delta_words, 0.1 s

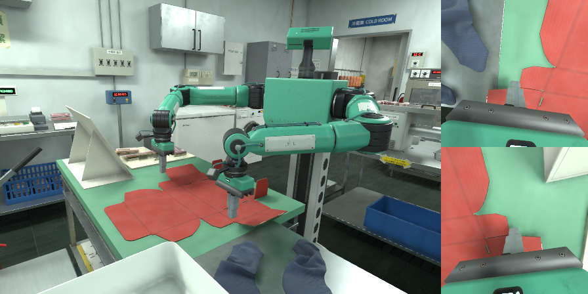R -222 379 1014, -1 100 -1, -63 0 78, 0. L 49 378 678, 0 100 0, -63 0 78, 0. Base. Camera 427, 1 26 97, 100 -4 0

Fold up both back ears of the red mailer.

R down 14 near 1 tipaway 0 L left 1 down 14 open 1 B500500500
